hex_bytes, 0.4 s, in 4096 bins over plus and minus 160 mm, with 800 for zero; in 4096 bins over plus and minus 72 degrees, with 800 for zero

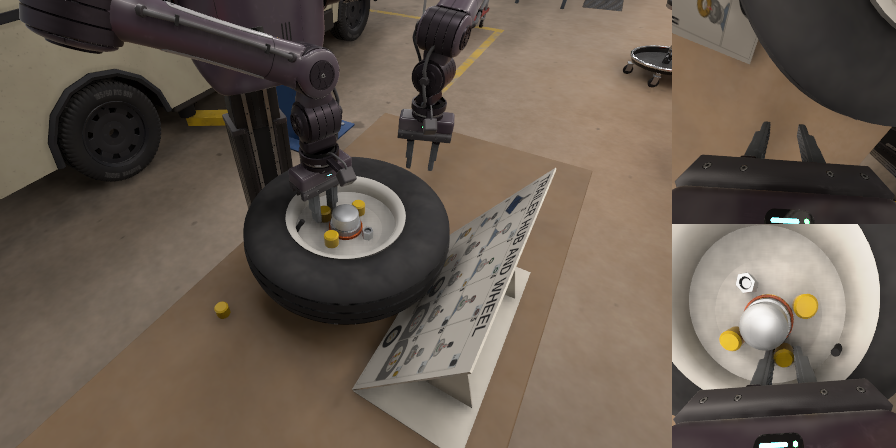R -42 514 548, 0 100 0, -79 0 -61, 27. L 175 519 708, -1 100 -1, -97 0 24, 38. Base. Camera 664, -3 71 71, 100 4 0

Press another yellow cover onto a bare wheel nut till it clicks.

7F88027FC800800800A8B7FE8047FE800800800A6D800800800
